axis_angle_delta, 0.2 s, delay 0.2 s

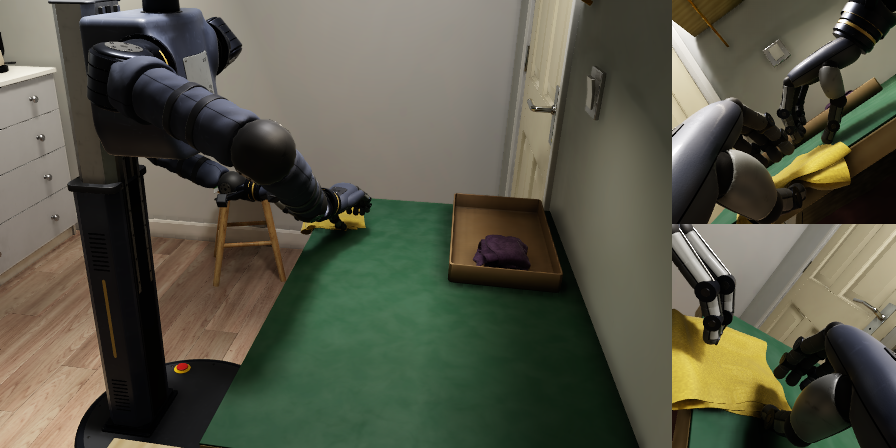R 416 75 826, 18 53 -83, 26 79 56, 28, tips 17 26 124, 21 69 125, 4 69 125, -13 70 121, -27 72 109. L 322 115 819, 80 -18 -58, -56 13 -82, 30, tips 15 -24 124, 21 -69 125, 4 -69 125, -13 -70 121, -28 -71 110. Base. Camera 605 -1211 1360, -15 91 -39, 99 17 1

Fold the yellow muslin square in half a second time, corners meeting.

right position: 1.4 0.3 -0.1; rotation: 0.57 -0.81 -0.13 0.1; gripper: 3.2; thumb: -0.3 -0.4 0.1; little: 0.0 0.0 0.0
left position: 0.0 0.0 0.0; gripper: 3.0; thumb: 0.0 0.0 0.0; index: 0.0 0.0 0.0; middle: 0.0 0.0 0.0; ring: 0.0 0.0 0.0; little: 0.0 0.0 0.0
base: 0.0 0.0 0.0
